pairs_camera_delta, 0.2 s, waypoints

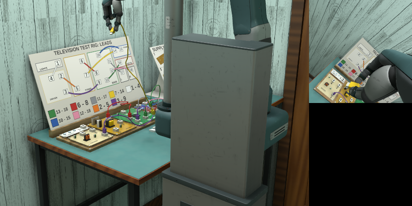R -140 -260 1491, 1 95 32, -78 -19 59, 3, tips 17 35 124, 16 59 126, 6 45 62. Base. Camera 698, 0 -95 -31

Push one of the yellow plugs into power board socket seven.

position x=+0 y=+0 z=+0 rotation rx=+0.5 ry=+0.1 rz=-0.3 grip=-3 thumb thumb_x=+1 thumb_y=+7 thumb_z=-2 index index_x=+1 index_y=-8 index_z=-3 middle middle_x=+0 middle_y=+0 middle_z=+0 | base forward=+1 left=+0 turn_left=+0.0
